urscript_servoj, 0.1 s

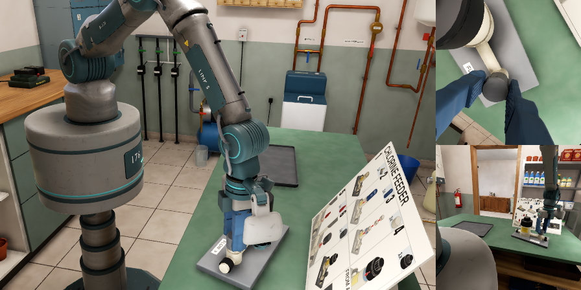R joints 35 54 88 1 38 117, 535 -355 876, 1 1 -100, 45 -90 0, 36. Torso joints 262. Camera 576 -982 1386, -13 91 -40, 99 16 3
servoj([0.6173, 0.9351, 1.5398, 0.0192, 0.6615, 2.0474])
rq_move(153)
set_torso([0.262])

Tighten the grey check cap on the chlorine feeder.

servoj([0.6238, 0.9248, 1.5663, 0.0033, 0.6382, 2.4509])
rq_move(179)
